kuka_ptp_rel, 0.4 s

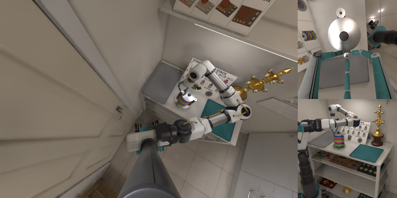R joints 60 86 -45 119 -85 104 113, 353 -375 199, -1 0 -100, -16 99 0, 31, tips 0 -22 199, 19 11 199, -19 11 200. Torso joints 385. Base. Camera 45 -20 1023, 33 -5 -94, -17 -99 -1

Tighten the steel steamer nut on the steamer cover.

PTP_REL {A1 -1.26, A2 -0.09, A3 1.29, A4 0.09, A5 -0.19, A6 -0.08, A7 -46.53}
GRIP(30.7)
